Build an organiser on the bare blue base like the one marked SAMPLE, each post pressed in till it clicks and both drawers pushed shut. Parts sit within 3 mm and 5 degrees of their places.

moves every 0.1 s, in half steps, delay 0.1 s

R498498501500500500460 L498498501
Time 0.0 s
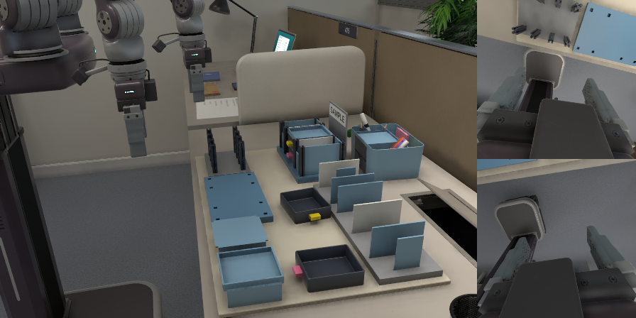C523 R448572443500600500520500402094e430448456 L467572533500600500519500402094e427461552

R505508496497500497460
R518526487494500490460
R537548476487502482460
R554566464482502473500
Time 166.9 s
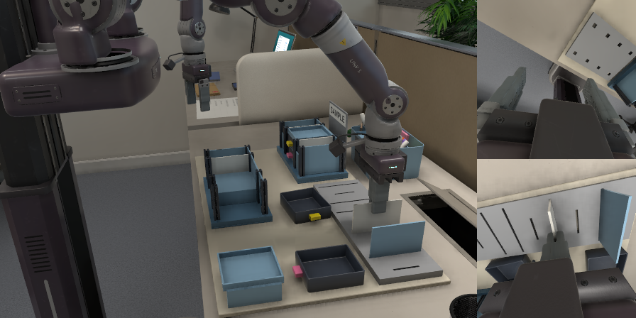C523 R565613443500600501515501401002e514507440 L463590573500600499548500412094e462463573

hold
hold
R499476496
R494452500
R474434509
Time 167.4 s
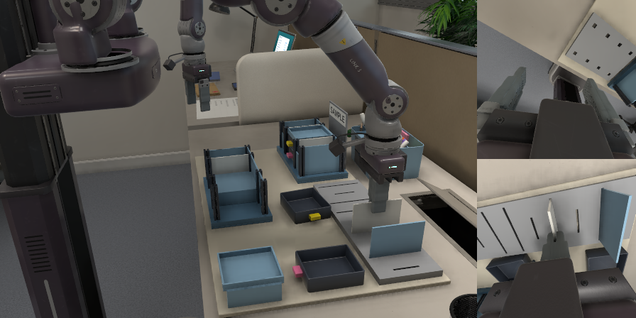C523 R565611443500600502515501401002e514506440 L463590573500600499548500412094e462463573

R449430520
R425438533501500502500
R411452540
R405462543
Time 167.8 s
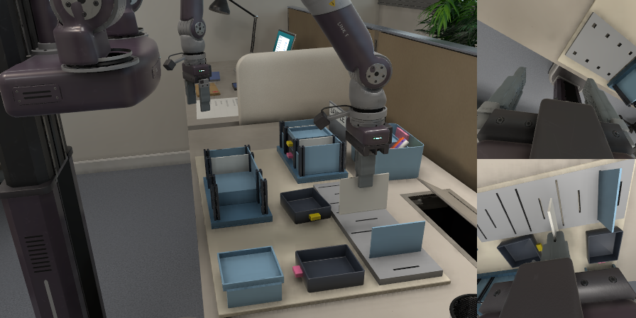C523 R556598447502600501515501401002e511487443 L463590573500600500548500412094e462463573

R403464544
R402464542500500503500
R403464541
R402464542
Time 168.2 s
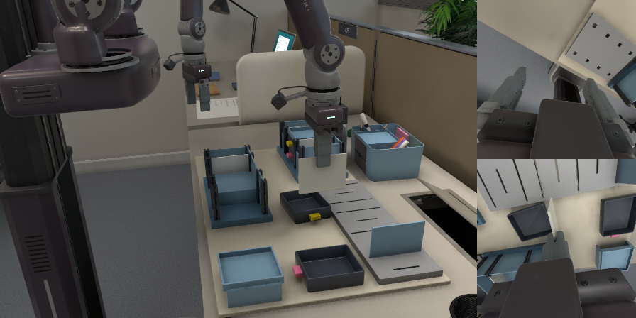C523 R536591457501600501515501401002e502472449 L463590573500600500548500412094e462463573

R402464542498500501500
R403466541
R403466541
R403464541
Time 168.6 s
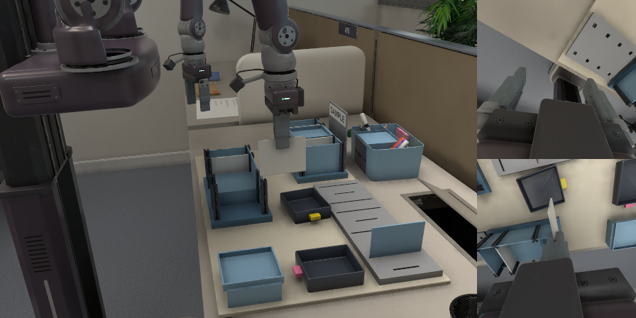C523 R516583466502600500515499401002e491461457 L463590573500600499548500412094e462463573

R408470540
R417496535
R433522529
R458538515
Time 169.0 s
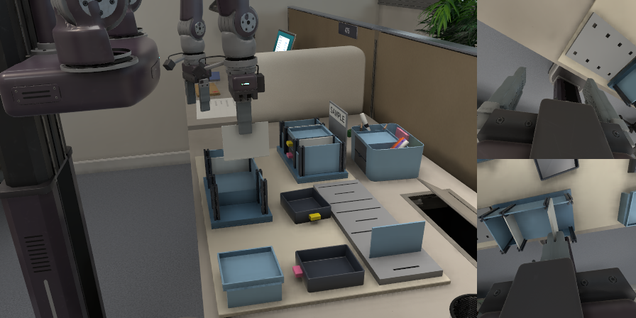C523 R497579475501600500515500401002e479455464 L463590573500600499548500412094e463463573

R483542504
R494530500
hold
hold
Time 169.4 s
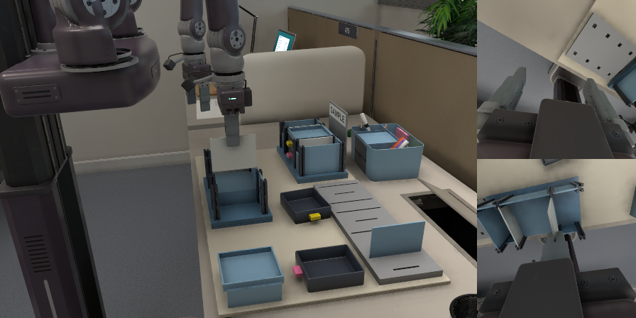C523 R492586478500600500515500401002e480461469 L463590573500600499548500412094e462463573

hold
hold
R499504496
R499510496
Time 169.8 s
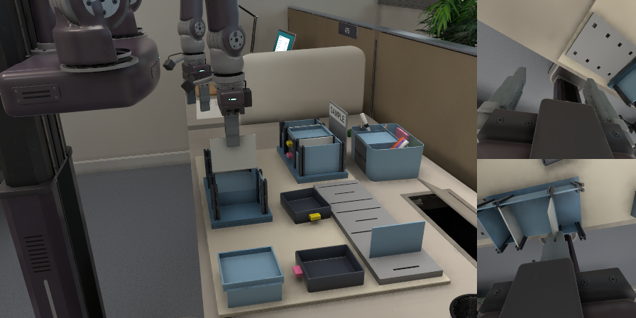C523 R492586478501600500515500401002e480461469 L463590573500600499548500412094e462463573

R499514498
R499518498
R499534498
R497554497e509552508 Le501500502
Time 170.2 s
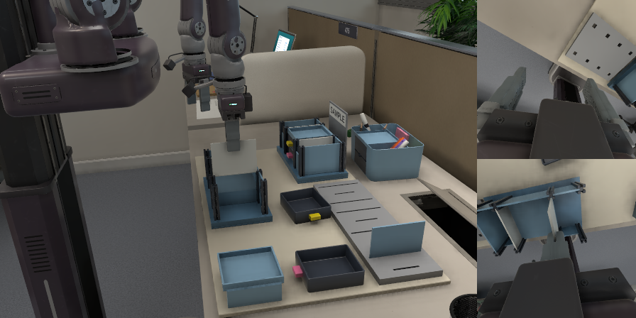C523 R492590478500600500515500401002e481464470 L463590573500600499548500412094e462463573

R497570497
R497574497
R497560497
R497538497
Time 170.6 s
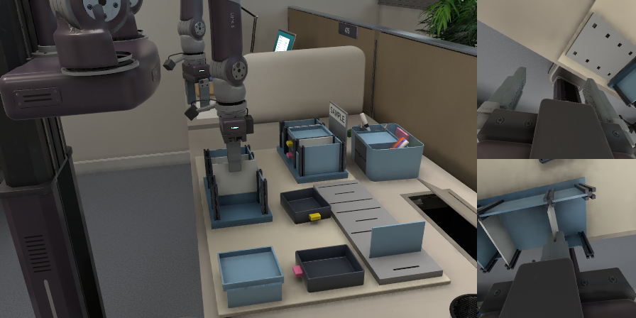C523 R492604478500600500515500401002e485477472 L463590573500600500548500412094e463463573

R499516498
R499504498
Re473504481
Re473504481
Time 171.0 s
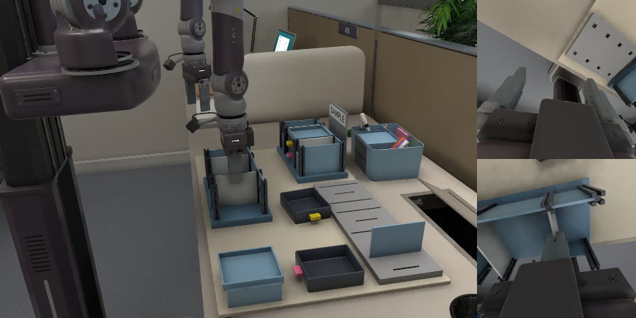C523 R492609478501600500515500401002e486483473 L463590573500600499548500412094e463463573

Re477504483
hold
hold
R499498498500500500520
hold
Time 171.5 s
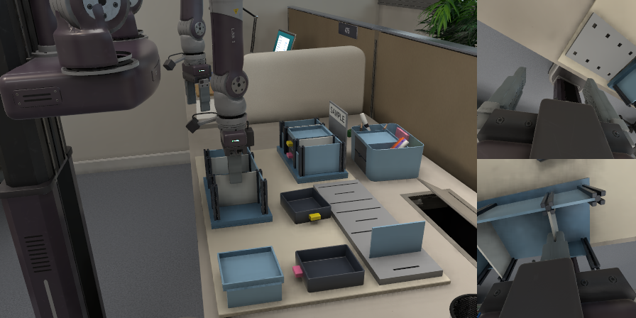C523 R492609478500600500515500401002e485483473 L463590573500600499548500412094e463463573

hold
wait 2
R497500497
hold
hold
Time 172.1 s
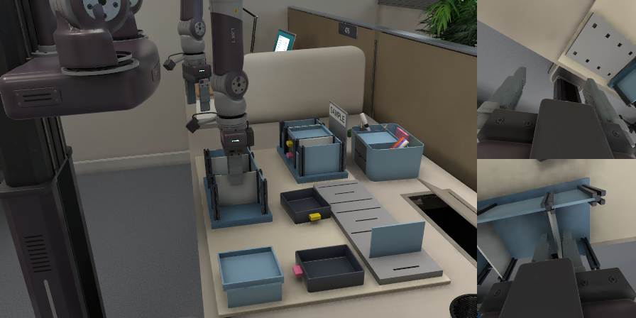C523 R492609478500600500515500401022e485483473 L463590573500600499548500412094e463463573

R499498498
R499494498
R499478498
R503460495e502462496 Le499500498
R521452482
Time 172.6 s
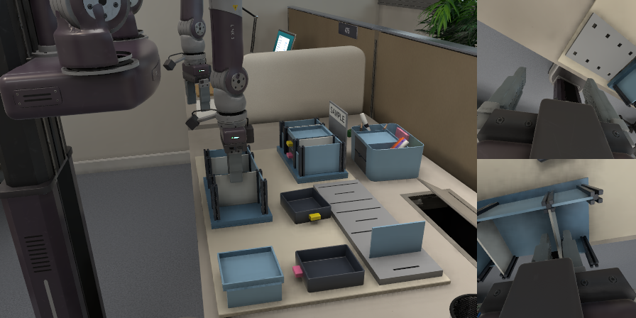C523 R492606478501600500515500401022e485481472 L463590573500600499548500412094e463463573

R541458468
R562474452
R572492443
R577500442
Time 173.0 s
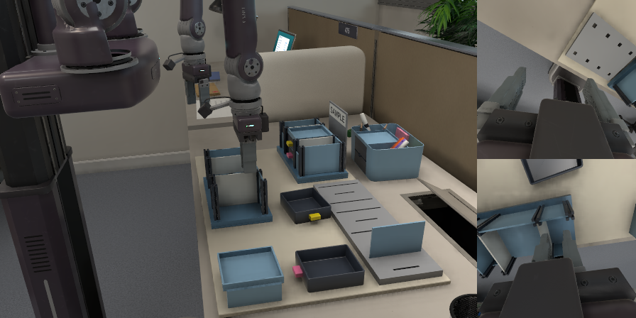C523 R502599470501600500515500401022e489473465 L463590573500600499548500412094e462463573

R575500443
R565498449
R551500458
R542500463
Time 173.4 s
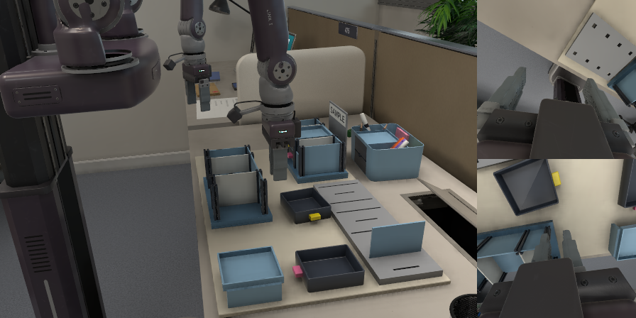C523 R517599459500600501515501401022e497475454 L463590573500600500548500412094e462463573

R544500462
R560500453
R575500443
R581500438
